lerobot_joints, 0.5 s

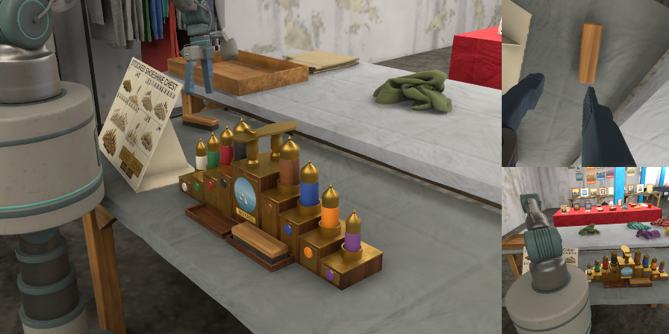R joints -36 68 60 -12 59 116, 613 373 854, 2 -21 -98, 96 29 -4, 65. Torso joints 252. Base. Camera -52 -1373 1340, 39 84 -38, 90 -43 -3
{"j1.pos": -36.3, "j2.pos": 67.7, "j3.pos": 59.6, "j4.pos": -12.1, "j5.pos": 59.1, "j6.pos": 116.3, "grip.pos": 72, "t1.pos": 252.0, "forward.pos": 0.0, "left.pos": 0.0, "turn_left.pos": 0.0}

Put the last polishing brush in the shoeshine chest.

{"j1.pos": -39.2, "j2.pos": 77.8, "j3.pos": 47.6, "j4.pos": -13.7, "j5.pos": 58.4, "j6.pos": 110.6, "grip.pos": 72, "t1.pos": 252.1, "forward.pos": 0.0, "left.pos": 0.0, "turn_left.pos": 0.0}
